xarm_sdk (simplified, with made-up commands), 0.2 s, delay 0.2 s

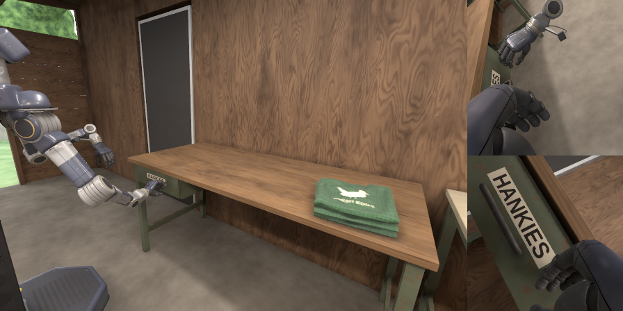R 595 -128 677, 81 0 -58, 49 54 69, 21, tips 15 31 124, 21 63 125, 4 71 127, -15 82 125, -27 65 109. L 431 242 802, 0 0 -100, -18 98 0, 60, tips 15 -9 124, 21 -84 125, 4 -84 125, -13 -85 122, -27 -87 109. Base. Camera -86 -1232 1243, 75 60 -26, 63 -78 2
right.set_servo_cartesian([594.6, -128.2, 677.2, 130.1, 25.8, 110.4])
right.set_gripper_position(182)
right.move_thumb(14.8, 31.1, 124.4)
right.move_index(20.8, 62.7, 125.4)
right.move_middle(3.7, 70.6, 127.5)
right.move_ring(-15.1, 81.6, 125.2)
right.move_little(-27.4, 65.4, 109.1)
left.set_servo_cartesian([431.5, 242.5, 802.0, 179.9, 0.0, -169.5])
left.set_gripper_position(532)
left.move_thumb(14.8, -9.3, 124.3)
left.move_index(21.1, -84.4, 125.5)
left.move_middle(3.8, -84.4, 125.0)
left.move_ring(-12.9, -85.0, 121.7)
left.move_little(-27.3, -87.0, 109.1)
base.move(0.0, 0.0, 0.0)

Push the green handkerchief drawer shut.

right.set_servo_cartesian([549.1, -141.4, 701.7, 142.2, 27.0, 120.4])
right.set_gripper_position(307)
right.move_thumb(14.7, 22.6, 124.4)
right.move_index(20.8, 70.2, 125.3)
right.move_middle(3.7, 70.4, 125.7)
right.move_ring(-12.2, 71.2, 121.5)
right.move_little(-27.4, 73.4, 109.2)
left.set_servo_cartesian([431.6, 242.3, 801.7, 179.9, 0.0, -169.6])
left.set_gripper_position(627)
left.move_thumb(14.7, -3.3, 124.3)
left.move_index(21.1, -89.6, 125.5)
left.move_middle(3.8, -89.6, 125.0)
left.move_ring(-12.9, -90.0, 121.7)
left.move_little(-27.4, -91.4, 108.1)
base.move(-0.5, 0.0, 0.0)
